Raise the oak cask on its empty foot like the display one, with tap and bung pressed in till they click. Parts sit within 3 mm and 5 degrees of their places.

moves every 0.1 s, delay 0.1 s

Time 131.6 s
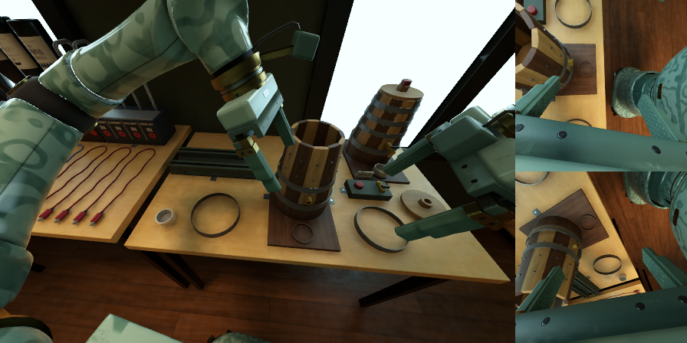C545 R548553285465593512467500406110e623531244 L507550300545588485468500405110e415530313 E515545

hold
hold
R500499499
hold
hold
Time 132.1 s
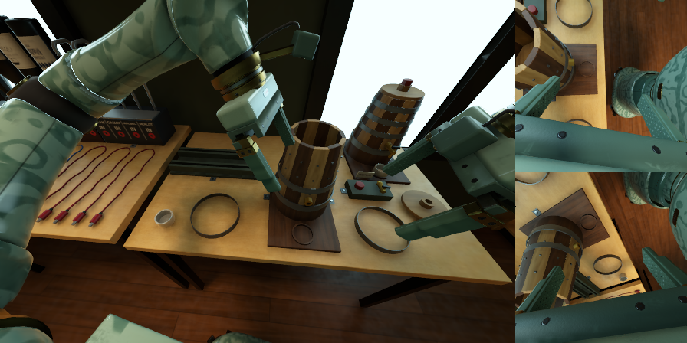C545 R548553285465593512467500406110e623531243 L507550300545588485468500405110e415530312 E515545

hold
R491496502 L491496502
R481494507 L481495507501500501500
R467503512500501499500 L468506513501501502500
R458517516500502499500 L460520517501502502500
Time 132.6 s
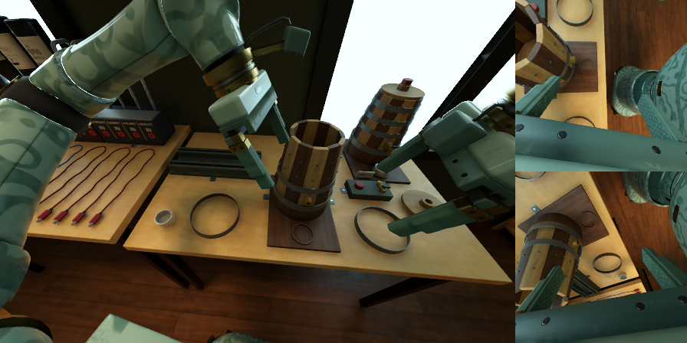C545 R540553288466593512466500406110e619530251 L499550303544589485467500405110e409530310 E515545

R454530516500504499500 L458533520501504503500
R456538514500506500500 L461540521501506503500
R459542512500507500500 L465544520501507503500
R460544511500507500497 L467546520502507503497
R460545511500507500500 L468547520502507503500
